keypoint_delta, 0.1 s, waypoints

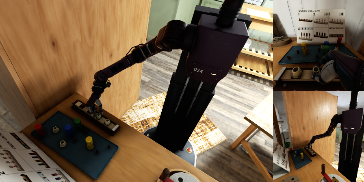R -142 689 524, 40 77 -50, -79 1 -61, 8, tips 13 24 104, 14 52 105, 5 38 52, -8 35 47, -18 35 43. Base. Camera 739, 6 69 72, 100 -8 0

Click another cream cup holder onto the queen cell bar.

R500505501494501495508500505t503512497i501490497m500500501r499501500l500500500 B500500500
